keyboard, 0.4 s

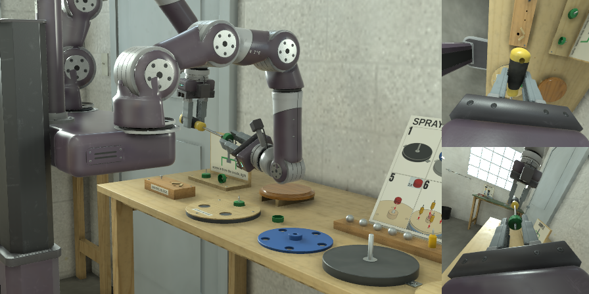R 26 246 1559, -58 -17 79, 74 -52 43, 28. L -74 219 1692, -7 99 8, 80 1 60, 33. Base. Camera 447, 0 17 99, 100 -1 0

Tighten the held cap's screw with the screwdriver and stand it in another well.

R> d8 f8 w30 k2 e10 l9 x9 L> d17 f46 w35 k2 l1 x32
